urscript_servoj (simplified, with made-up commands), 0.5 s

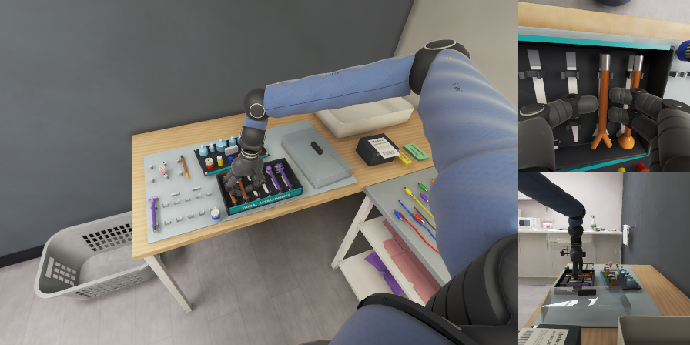R joints 86 46 -106 108 -64 -4 64, 699 -204 25, 1 18 -98, 7 98 18, 13, tips 0 -19 158, 15 16 160, -15 17 160. Torso joints 699. Camera 131 -37 754, 63 -26 -73, -38 -93 0
servoj([1.5093, 0.8036, -1.8489, 1.8895, -1.1167, -0.0650, 1.1244])
rq_move(233)
set_thumb([0.000, -0.019, 0.158])
set_index([0.015, 0.016, 0.160])
set_middle([-0.015, 0.017, 0.160])
set_torso([0.699])

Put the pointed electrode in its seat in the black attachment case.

servoj([1.5304, 0.8073, -1.8336, 1.9029, -1.1419, -0.0477, 1.1392])
rq_move(229)
set_thumb([0.000, -0.020, 0.158])
set_index([0.015, 0.019, 0.160])
set_middle([-0.015, 0.018, 0.160])
